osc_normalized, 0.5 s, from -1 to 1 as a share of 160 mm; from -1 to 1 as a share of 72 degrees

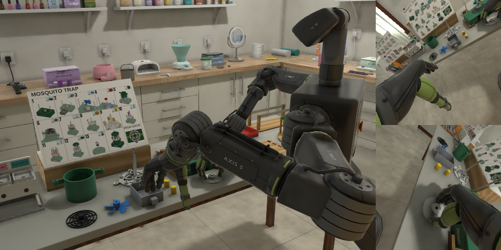R 419 -40 11, 0 0 -100, 71 71 0, 47, tips 15 15 125, 21 77 125, 4 78 125, -13 79 122, -27 81 109. L 288 452 218, 0 -1 -100, -94 35 0, 96, tips 15 12 123, 21 -106 124, 4 -106 125, -13 -107 122, -28 -104 102. Base. Camera -113 1055 646, 47 -82 -33, -87 -49 -2

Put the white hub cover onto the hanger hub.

[0.000, -0.001, 0.018, 0.000, 0.000, 0.000, 0.29, -0.001, 0.055, 0.000, 0.000, -0.049, -0.001, 0.000, -0.062, 0.000, 0.000, -0.055, 0.000, 0.000, -0.050, 0.000, -0.001, 0.000, 0.000, 0.000, 0.000, 0.000, -1.00, 0.000, 0.000, 0.000, 0.000, 0.000, 0.000, 0.000, 0.000, 0.000, 0.000, 0.000, 0.000, 0.000, 0.000, 0.000, 0.000, 0.000, 0.000]
